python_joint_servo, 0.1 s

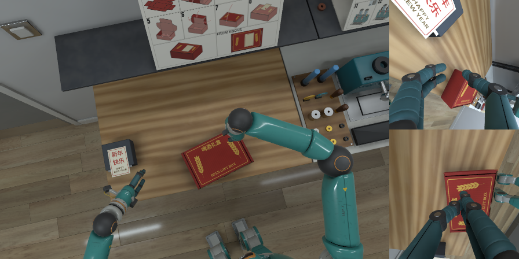R joints 116 52 -81 73 -77 93 46, 589 -156 188, -1 -1 -100, -100 -1 1, 0, tips 0 16 142, 12 19 157, -12 19 157. L joints 74 81 -50 102 -78 47 -21, 591 222 150, 43 -55 -72, 41 -59 70, 30, tips 0 24 145, 12 -23 146, -12 -23 147. Torso joints 425. Base. Camera 496 38 1193, 16 -8 -98, -43 -90 0
right.servo_j([2.027, 0.908, -1.410, 1.279, -1.352, 1.619, 0.802])
right.gripper.move(0.000)
right.move_thumb(0.000, 0.016, 0.142)
right.move_index(0.012, 0.019, 0.157)
right.move_middle(-0.012, 0.019, 0.157)
left.servo_j([1.297, 1.413, -0.870, 1.773, -1.353, 0.829, -0.363])
left.gripper.move(0.030)
left.move_thumb(0.000, 0.024, 0.145)
left.move_index(0.012, -0.023, 0.146)
left.move_middle(-0.012, -0.023, 0.147)
torso.move(0.425)
base.move(0.000, 0.000, 0.000)

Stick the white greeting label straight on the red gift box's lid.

right.servo_j([2.027, 0.909, -1.410, 1.280, -1.353, 1.619, 0.803])
right.move_thumb(0.000, 0.035, 0.124)
right.move_index(0.012, 0.014, 0.157)
right.move_middle(-0.012, 0.013, 0.157)
left.servo_j([1.199, 1.491, -0.837, 1.812, -1.329, 0.685, -0.314])
left.move_index(0.012, -0.023, 0.147)
